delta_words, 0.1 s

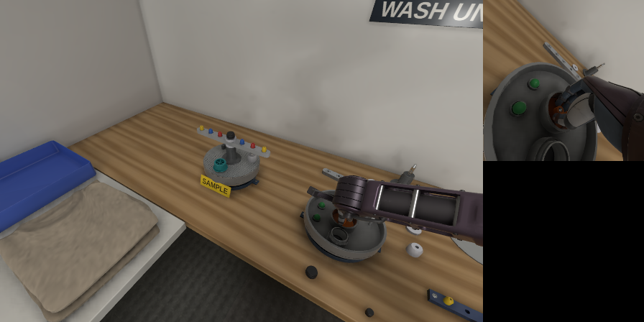R 272 482 353, 4 100 -2, 66 -1 75, 10, tips 12 24 104, 20 48 105, 5 47 104, -8 36 47, -18 35 43. Base. Camera 540, 0 63 78, 100 0 0

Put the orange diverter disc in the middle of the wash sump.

R right 0 open 15t500495500i500509500m500513501r500498503l500499503 B500500500
